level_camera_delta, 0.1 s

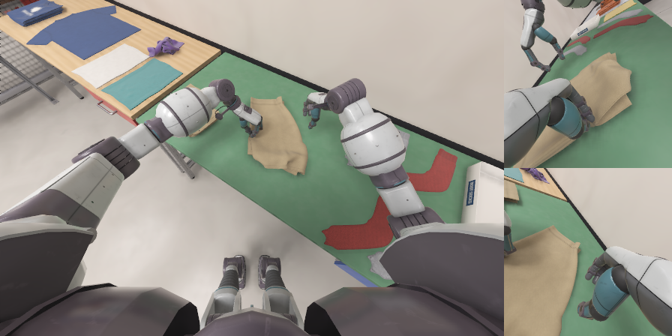R 260 593 555, 0 100 1, -7 -1 100, 55, tips 21 21 153, 30 96 155, 5 96 154. L -5 680 541, 0 100 0, -100 0 9, 0, tips 14 -55 150, 31 -65 154, 6 -68 154. Base. Head 0 63. Camera 1514, 0 89 46, 100 0 0

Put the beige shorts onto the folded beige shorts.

R516508480500509500499t500500500 L500501500500500500500t511474488i498520490m501511494
